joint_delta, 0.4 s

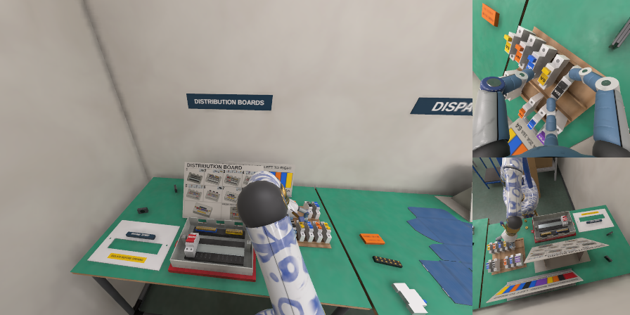R joints -39 38 -44 104 -10 49 -81, 517 -82 95, 0 -54 -84, 0 84 -54, 64, tips 0 -39 146, 35 20 146, -35 20 146. Torso joints 522. Base. Camera 30 158 720, 86 6 -51, 7 -100 0

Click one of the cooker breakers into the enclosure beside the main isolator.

R502506504502502492503487t500506500i495497500m506497500 B500500500
